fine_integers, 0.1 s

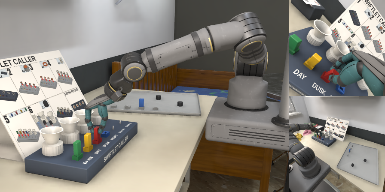R 461 369 80, 1 1 -100, 100 -7 1, 7, tips 13 28 104, 21 47 105, 5 48 104. Base. Camera 68 1139 395, 30 -92 -24, -95 -31 1
46147,36922,7971,-22951,-21433,-229,694,1255,2815,10420,2082,4689,10535,479,4848,10445,0,0,0

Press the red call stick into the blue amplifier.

46063,36948,8303,-22946,-21433,-147,0,1455,4170,9977,1863,3834,10223,455,4389,10269,2,-1,0
